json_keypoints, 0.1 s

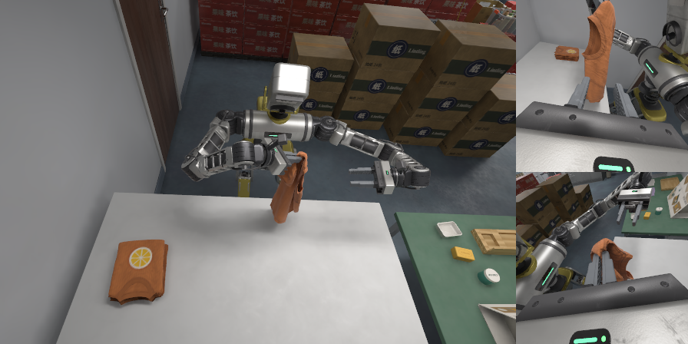R 376 17 1263, -35 84 -42, 92 38 0, 4. L 387 235 1188, -14 -95 -28, -99 15 0, 44. Base. Camera 935 -180 1892, -62 9 -78, 2 99 10
{"right": {"points": [417.9, -82.9, 1314.1, 365.1, 12.8, 1263.3, 387.2, 22.0, 1263.2]}, "left": {"points": [403.9, 348.6, 1221.3, 355.5, 239.2, 1187.9, 418.8, 229.8, 1188.1]}, "base": [0.0, 0.0, 0.000]}

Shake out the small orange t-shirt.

{"right": {"points": [411.2, -91.5, 1335.8, 367.0, 4.3, 1277.2, 391.1, 11.9, 1276.9]}, "left": {"points": [400.6, 345.3, 1193.6, 354.8, 233.5, 1164.6, 418.3, 225.8, 1164.6]}, "base": [-0.2, 0.0, 0.000]}
